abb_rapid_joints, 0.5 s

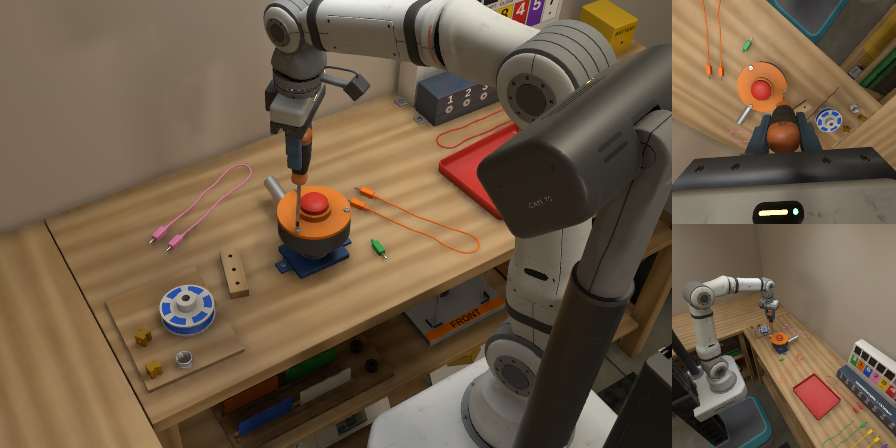R joints -16 5 104 0 71 -25, 478 121 1127, 1 0 -100, -66 75 -1, 31. Torso joints 469. Base. Camera -334 593 1920, 59 -39 -71, -53 -84 2
MoveAbsJ [-16.3,4.9,104.1,-0.3,70.7,-24.7], vmax, fine, tool0;
g_MoveTo 31.5;
Set_torso [469.4];
Set_base [0.0,0.0,0.0];

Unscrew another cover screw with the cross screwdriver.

MoveAbsJ [-16.6,5.0,104.1,0.0,70.6,42.7], vmax, fine, tool0;
g_MoveTo 21.9;
Set_base [0.1,-0.1,0.0];
